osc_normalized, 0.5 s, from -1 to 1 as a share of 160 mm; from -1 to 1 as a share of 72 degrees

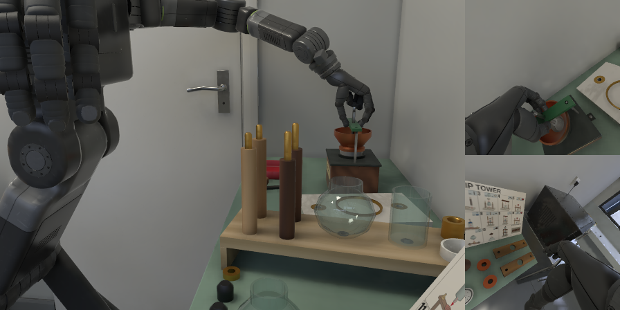R 288 -500 348, 0 0 -100, 50 -87 0, 96, tips 15 -12 123, 21 106 124, 4 106 125, -13 107 122, -28 104 102. L 587 278 182, 3 0 -100, -100 1 -3, 18, tips 15 -31 124, 23 -64 125, 6 -64 125, -10 -43 56, -22 -42 51. Base. Camera 440 -759 377, -15 95 -26, 99 15 -3

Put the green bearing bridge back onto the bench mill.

[0.000, 0.000, 0.000, 0.000, 0.000, 0.000, -1.00, 0.000, 0.000, 0.000, 0.000, 0.000, 0.000, 0.000, 0.000, 0.000, 0.000, 0.000, 0.000, 0.000, 0.000, 0.000, -0.003, 0.004, -0.051, 0.000, 0.001, 0.007, 0.93, 0.000, 0.000, 0.000, 0.000, 0.000, 0.000, 0.000, 0.000, 0.000, 0.000, 0.000, 0.000, 0.000, 0.000, 0.000, 0.000, 0.000, 0.000]
